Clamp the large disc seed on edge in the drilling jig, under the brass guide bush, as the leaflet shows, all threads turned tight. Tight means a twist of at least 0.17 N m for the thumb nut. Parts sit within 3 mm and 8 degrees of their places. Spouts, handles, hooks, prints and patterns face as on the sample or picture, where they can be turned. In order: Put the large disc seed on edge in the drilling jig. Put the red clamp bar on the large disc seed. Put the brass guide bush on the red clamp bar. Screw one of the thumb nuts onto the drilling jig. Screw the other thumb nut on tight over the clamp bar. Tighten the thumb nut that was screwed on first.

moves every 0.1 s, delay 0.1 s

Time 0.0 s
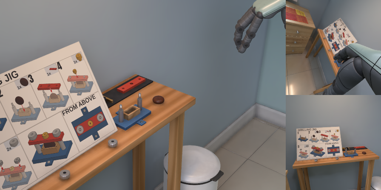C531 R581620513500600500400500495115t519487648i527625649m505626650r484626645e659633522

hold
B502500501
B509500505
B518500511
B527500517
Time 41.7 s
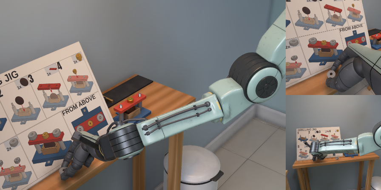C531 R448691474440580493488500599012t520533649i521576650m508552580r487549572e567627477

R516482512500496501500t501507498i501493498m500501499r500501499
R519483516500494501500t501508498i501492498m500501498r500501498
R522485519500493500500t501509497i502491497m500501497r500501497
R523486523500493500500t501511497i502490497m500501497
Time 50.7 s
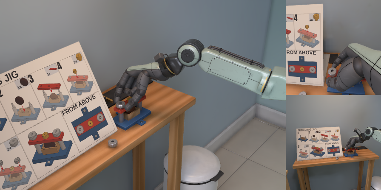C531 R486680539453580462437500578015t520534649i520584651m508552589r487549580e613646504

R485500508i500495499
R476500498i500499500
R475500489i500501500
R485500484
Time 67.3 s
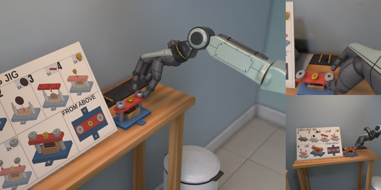C531 R494679557457583463437501577021t513526649i520578650m508553589r486548580e611645508

R498501484t508510500
R514501492
R525500502t500501500
R524499512t499499500
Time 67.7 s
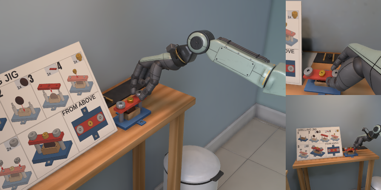C531 R496680553456583464437500578013t521535649i521582651m508553589r486548580e613646506

R518500517
R511500512t499499500i500489498
Ri500495499
Ri500499500
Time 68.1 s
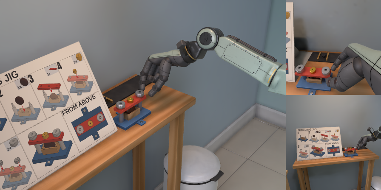C531 R502680558456582464437501578012t520534649i521577650m508553589r486548580e616646505

Ri500501500
Ri500502500
Rt500495501i499508502
Rt499481503i498523503
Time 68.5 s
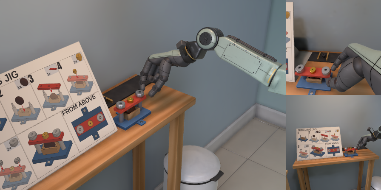C531 R502680558457583464437501578013t519534649i521579650m508553589r486548580e616646505

Rt500466501i499532501
Rt501463498i500534497
Rt501472496i501525496
hold
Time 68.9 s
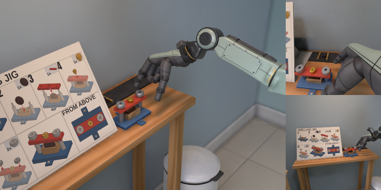C531 R502680558457583464437501578069t520497650i519617651m508553589r486548580e616646505

hold
hold
R499500500501499500500i500499500
R498500500503496498500t500503501i500496501
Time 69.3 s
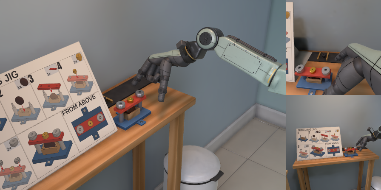C531 R502680558457583464437501577082t520487648i520623649m508553589r486548580e616646505

R496499499506493496500t500507501i500494501
R495498498508491495500t500509501i500494500
R495498498508490495500t499510500i499494499
R496499498508489495500t499510500
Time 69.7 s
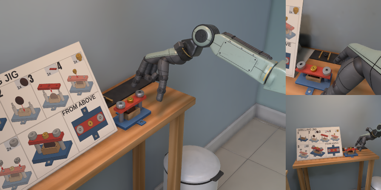C531 R501680558467589468427497568065t520497649i520610652m508553589r486548580e613645507

R495498498509489495500t500511500
R495498498508490494500t500510500i500498499
R495499498508490494500t500510495i500494499
R495499498508490495500t501510488i500491495
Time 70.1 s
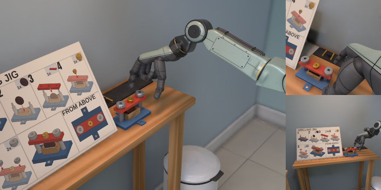C531 R499679557478594475418496557052t519509649i519607650m508553589r486548580e609645509

R496499497508490495500t502510484i500490490
R496498497508490495500i502490485
R496499498508490495500t501506491i502491485
R496500498508490495500t501507495i502491491
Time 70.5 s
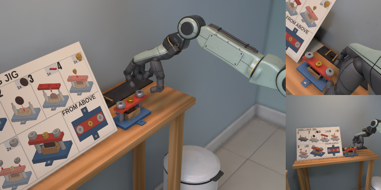C531 R498679557489598485410496543033t521521633i521592637m508553589r486548580e605644511

R495499497509490495500t501507496i500501502r500500499
R495500497509490495500t500499499i500501499r501500500
R496502498508491495500t500499500i500498498
R497506498505494496500t500500501i501497497
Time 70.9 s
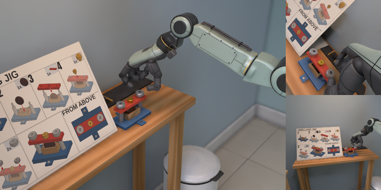C531 R496679556498600497404499528026t522526628i522589632m508553589r487548580e601643512

R499509499502497498500t500502500i500497499
R500510500t500504499i500499499r499500499
R501509500t500501500i500499500r499500500
R501505500t500501500i500498500
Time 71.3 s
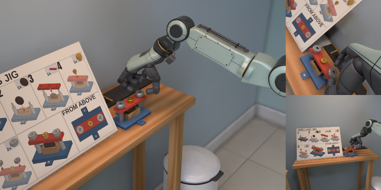C531 R496683556501600500403501524022t522528628i522586630m508553589r487548579e600642512

R500502500t500499500i500499500
hold
Ri500501500
Rt500501500i500499500
Rt500505500i500495500
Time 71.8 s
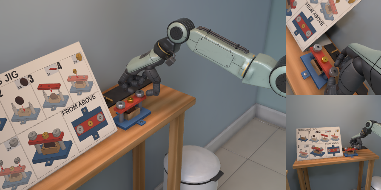C531 R496684556501600500403501524022t522528628i522585630m508553589r486548580e600643512

hold
Ri500495500
Rt500502500i500495500
hold
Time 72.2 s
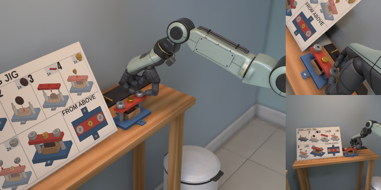C531 R496684556501600500403501524015t522532628i523580630m508553589r486548580e600643512

Rt500502500i500501500
Rt500503500
Rt500503500
Rt501502499i501494499r500500499
Rt501511495i502486494m500500497r500500497
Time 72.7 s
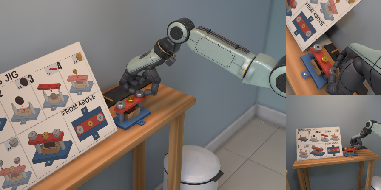C531 R496684556501600500403501524013t522535629i523580631m508553589r486548580e600643512

Rt502519491i504479490m500499496r500500496
Rt502521490i504479489
Rt502522490i504478489m500500496r500500497
Rm500500496r500500497
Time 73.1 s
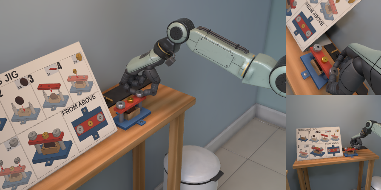C531 R496684556501600500403501524009t522536628i523577630m508552585r486548576e600643512

Rm500500496r500501497
Rt506521490i496479488m500500496r500501497
R500500498500503500500t507521489m500500496r500501497
R500500499501507500500
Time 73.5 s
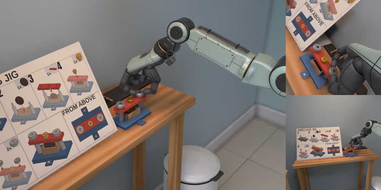C531 R496684556500600500403500525008t519537628i528577631m508552580r486549572e600642512

R500500500500510500500t507521489i502478487m500501497r500501497
R501500500500513500500
R501500500500514500500
R500500498500514500500m500501499r500502499
